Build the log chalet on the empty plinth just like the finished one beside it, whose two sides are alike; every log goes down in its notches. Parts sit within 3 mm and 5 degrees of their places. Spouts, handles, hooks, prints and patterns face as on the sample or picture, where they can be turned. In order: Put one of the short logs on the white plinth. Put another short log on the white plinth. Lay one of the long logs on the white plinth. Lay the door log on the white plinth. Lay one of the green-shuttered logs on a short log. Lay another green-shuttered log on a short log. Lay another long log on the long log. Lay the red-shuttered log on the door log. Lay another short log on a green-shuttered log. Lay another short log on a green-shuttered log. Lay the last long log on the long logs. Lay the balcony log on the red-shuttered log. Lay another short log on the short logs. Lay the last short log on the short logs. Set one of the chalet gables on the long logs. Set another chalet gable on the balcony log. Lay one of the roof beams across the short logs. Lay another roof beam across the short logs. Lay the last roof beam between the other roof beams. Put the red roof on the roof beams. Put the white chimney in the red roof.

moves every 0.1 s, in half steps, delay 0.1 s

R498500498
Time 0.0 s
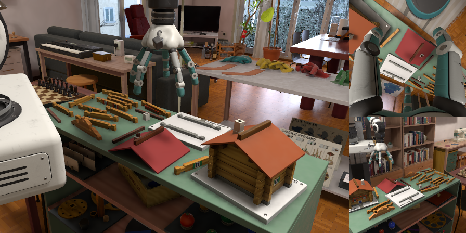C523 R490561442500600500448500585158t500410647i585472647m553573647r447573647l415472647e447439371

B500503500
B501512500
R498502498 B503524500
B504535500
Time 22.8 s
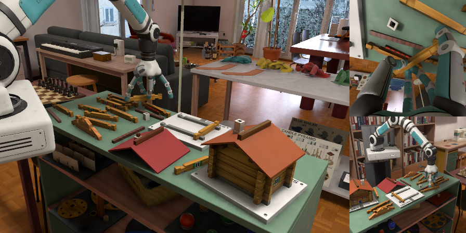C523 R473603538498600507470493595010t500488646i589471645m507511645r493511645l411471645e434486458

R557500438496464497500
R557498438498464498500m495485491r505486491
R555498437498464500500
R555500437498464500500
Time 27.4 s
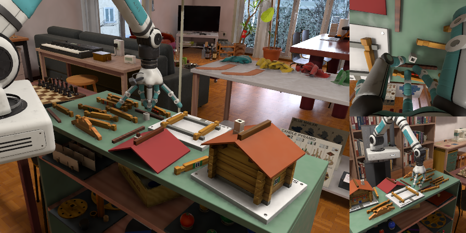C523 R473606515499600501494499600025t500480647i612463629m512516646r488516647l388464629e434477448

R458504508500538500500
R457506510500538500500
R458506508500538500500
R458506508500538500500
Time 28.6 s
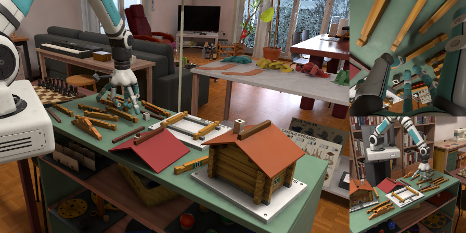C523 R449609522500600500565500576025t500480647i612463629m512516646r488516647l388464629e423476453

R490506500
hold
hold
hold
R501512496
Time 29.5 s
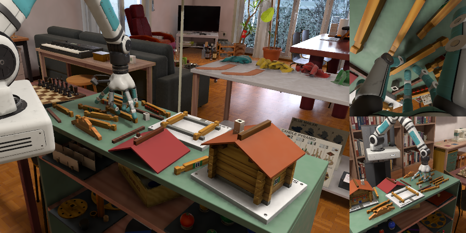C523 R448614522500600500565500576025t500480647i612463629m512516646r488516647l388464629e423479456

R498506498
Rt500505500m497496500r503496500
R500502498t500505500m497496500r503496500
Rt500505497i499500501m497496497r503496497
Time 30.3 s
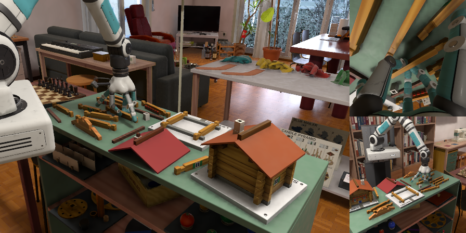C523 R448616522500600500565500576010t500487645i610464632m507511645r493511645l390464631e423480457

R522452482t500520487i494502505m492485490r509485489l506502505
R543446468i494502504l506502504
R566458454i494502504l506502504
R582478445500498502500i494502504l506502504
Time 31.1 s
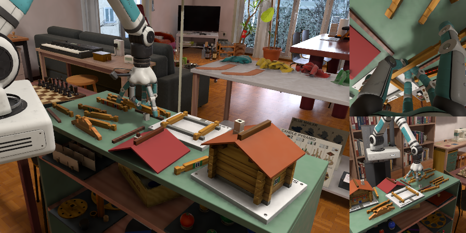C523 R474603505499600500564500577009t500487645i594469643m507511645r493511645l406469642e434472442

R592494437
R592494439500498498500
R585496441500498498500r507484490
R578502446
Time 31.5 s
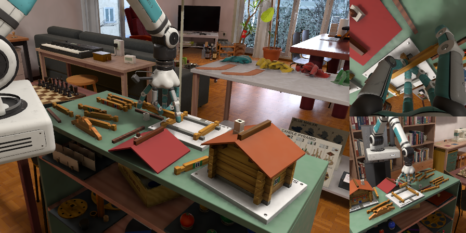C523 R494601491499600500563500578009t500487645i589471645m507511645r493511645l410471645e442472436

R561510457498498500500
R545516468
R526518481
R510518490
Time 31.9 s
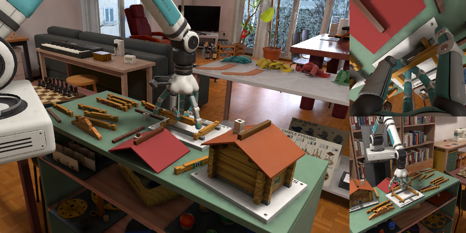C523 R505603484499600499562501579009t500487645i589471645m507511645r493511645l411471645e447475434

R503510496
hold
Rm494485491r506484490
hold
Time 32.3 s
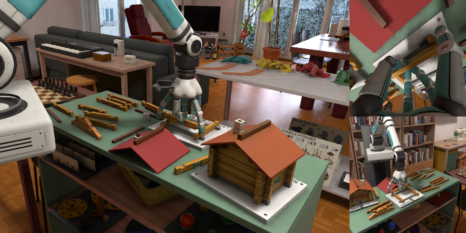C523 R507605483499600499562501579009t500487645i589471645m507511645r493510645l411471645e449476434

R498502498
R499506496
R501512496
R501514496
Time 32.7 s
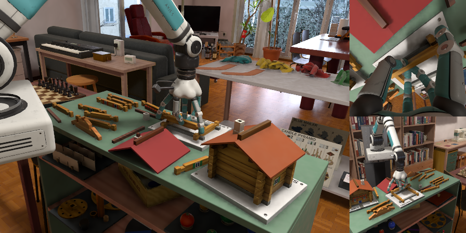C523 R507607482499600499562501579009t500487645i589471645m507510645r493510645l411471645e449477435

R500514498
R498514498t500519487m495485491r505484490
R498512498t500515491m496489494r505488493
R498510498t500505497m499496498r501496498
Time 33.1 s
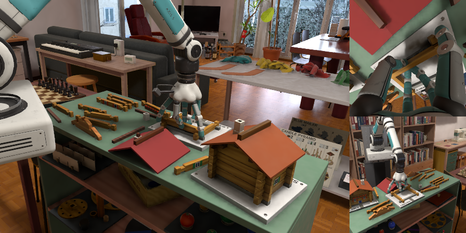C523 R507609482499600499562501579009t500487645i589471645m507510645r493510645l411471645e450478435

R500506498t500499500m500501500r500501500
hold
Rm501501500r499501500
Rt500500499
Rt500498500m502502500r498502500
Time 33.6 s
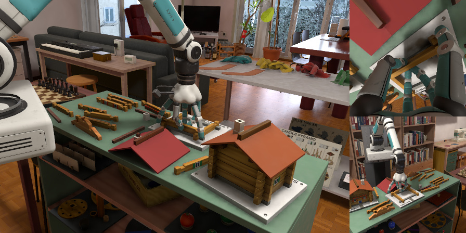C523 R507610483499600499562501579013t500485646i589471645m508512646r492512646l411471645e450478436

Rt500494500i508498496m504505500r495505500l492497496
Rt500493500i513496492m505505500r495505500l487496493
Ri513496492m504504501l487496492
R498498498t500498501i513496491r498502501l487496491
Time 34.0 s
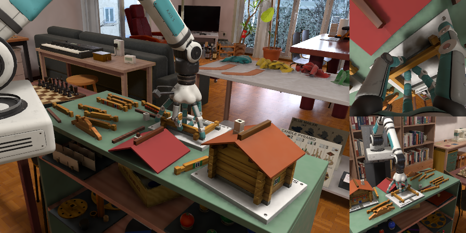C523 R507610483499600499562501579026t500478646i599468639m512517646r488517646l400468639e451478436

R498486498i510497493l489496491
R496472499i508497494l491497493
R483460515i506498495l494498495
R466456536t500502500i504498496m500499500r501499500
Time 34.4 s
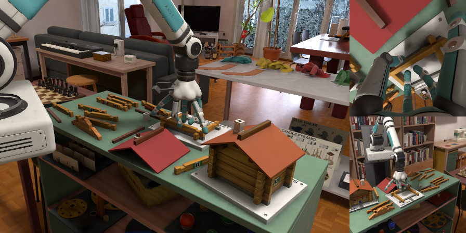C523 R506606483499600499562501579028t500478647i609465632m513517646r487518647l389464631e449477435

R450472559498500502500t500502499r501499499
R439492574t500508496i499500501m497495497r504495497l502501502
R433508581498498502500t500501500i501500499m499499500r502498500l499500499
R433510581497498504500t500503499i500501501m498498499r502498499l501500501
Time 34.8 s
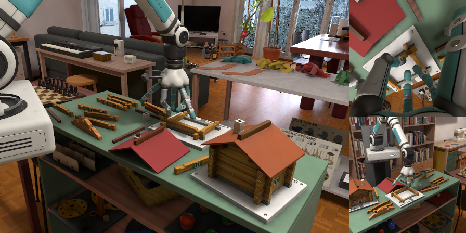C523 R495601497499600498562502579021t500483645i612463630m511515645r489515645l388464630e443475439

R434510579t500506497i495502504m496496497r504495497l504501504
R432510576500500502500t500499501i501500499m501501501r499501501l499500499
R432508578500500502500t500499501i501500499m500501501r500500501l499500499
R433508581500500502500t500502500i499500501m499499500r501498500l501500500
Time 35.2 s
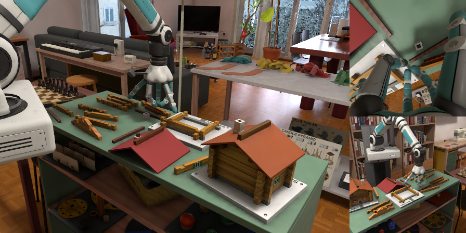C523 R480603515497600496561505579017t500485645i610464631m510514645r490513645l390464631e438479448

R434510579500500502500t500497501i502499498m501501501r499502501l498499498
R434510579500500502500m501501501
R434510579500500502500
R432510578497500504500
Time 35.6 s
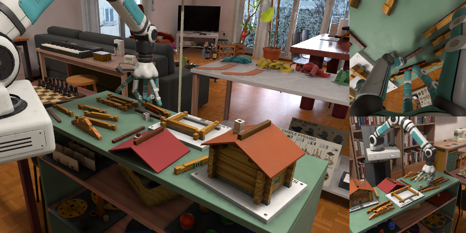C523 R466605533496600494561507579021t500482646i612464629m511515646r490515646l387463629e432486458

R432510578
R434510579500500502500
R439508574500500502500
R444510564
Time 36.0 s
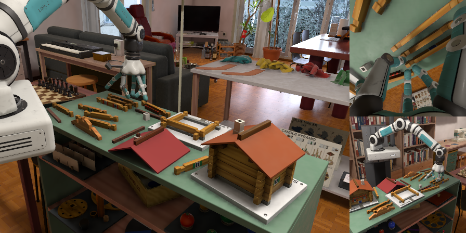C523 R450607553494600492561510579022t500481646i613463629m511515646r489515646l387463629e425501471

R455510552500500502500
R466508538
R477508524
R486508511
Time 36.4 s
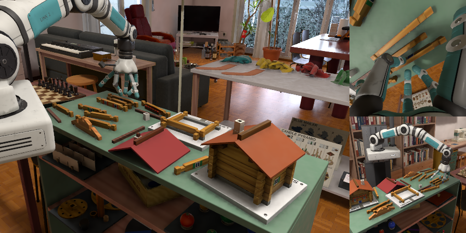C523 R443609562494599491561511579022t500481646i613463629m511515646r489515646l387463629e423509475

R495506503
hold
hold
R498500498
R498502498
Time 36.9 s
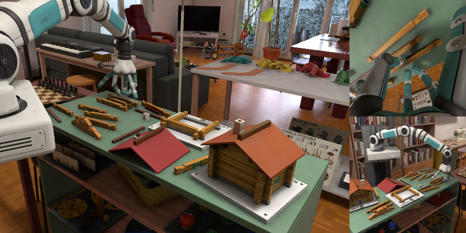C523 R442610564493599492561511579022t500481646i613463629m511515646r489515646l387463629e422512476

R498512498
R500520498
R500522498
R498518498t500501500m500499500r500499500
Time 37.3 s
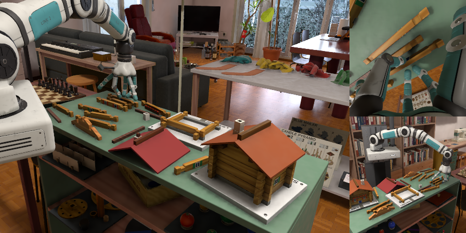C523 R442613564493599492561511579022t500481646i613463629m511515646r489515646l387463629e422513477

R499514496t500504500m498497500r502497500
hold
R500502498t500504500m497497500r502497500
Rt500504500m497496500r503496500
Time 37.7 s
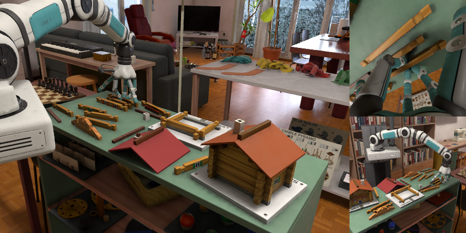C523 R442615564493599492561511579017t500484646i613463629m510513646r490513646l387463629e422515477

Rt500503498i499500501m498497498r502497498l501500501
Rt500513492i497501503m494491493r507491493l505502504
R499498496t500520486i494502505m490485488r510485488l506502505
R499486496t500520486i494502505l506502505
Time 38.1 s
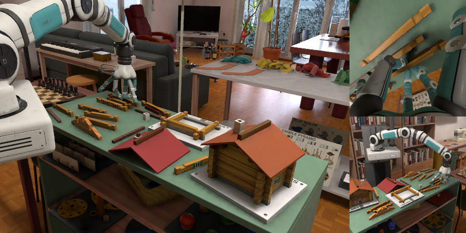C523 R442615564493599492561511579010t500487645i610464631m507511645r493511645l391464632e422515477

R501468496t500521485i494502505m490485488r509485488l506502505
R515454485t500521485i494502505m490484488r509484488l506502505
R534448470i494502505l506502505
R558458454t500521485i494502504l506502504
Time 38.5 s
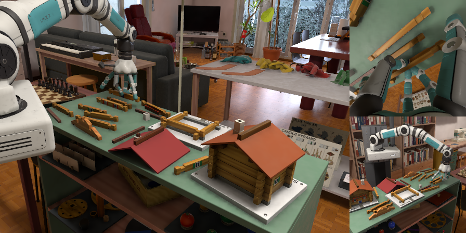C523 R444608562494599492561510579009t500487645i604466636m506511644r494511644l396466637e422510476

R575476441500502498500i494502504l506502504
R582490437502502498500i494502504m491483488l506502504
R582494437i493502504l507502504
R582496435i493502504
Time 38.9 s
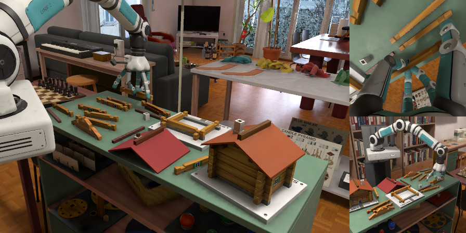C523 R462603548494600493562509578009t500487645i596469642m506510644r494511644l404469642e431498467

R584496435500500498500
R584494437i496502502r508483489l503501501
R582494437502500498500
R582496435i497501501m492483488l503501501
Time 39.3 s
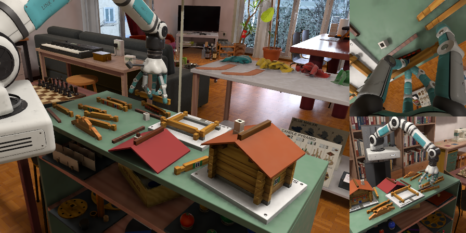C523 R478602536495600494562508578009t500487645i591470644m506510644r494510644l409470644e437494462

R582496435500500498500
R582496437501500496500
R582496437
R582494435
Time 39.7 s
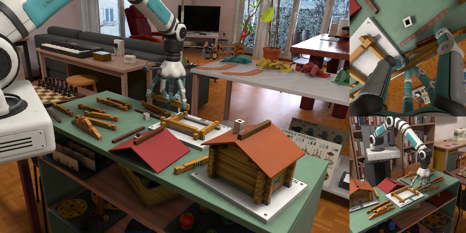C523 R496601522496600495562506579009t500487645i589471645m507510644r494510645l411471645e444490455

R582496437502500498500
R577498442
R568502446
R553510457r507483488
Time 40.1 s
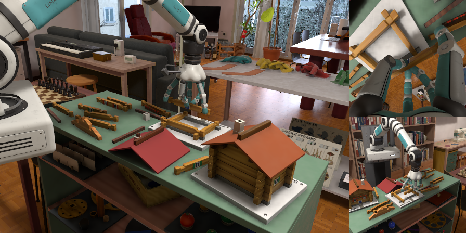C523 R515601508496600496562505579009t500487645i589471645m507510644r494510645l411471645e454491447

R536516470500500498500
R520520483
R510518490
Rm493483488r507482488
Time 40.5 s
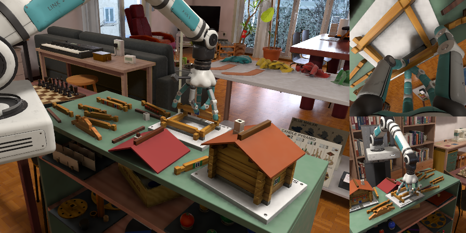C523 R521604504497600496562505579009t500487645i589471645m507510644r494510645l411471645e456493446

hold
hold
hold
R498506498498500500500
R498510498
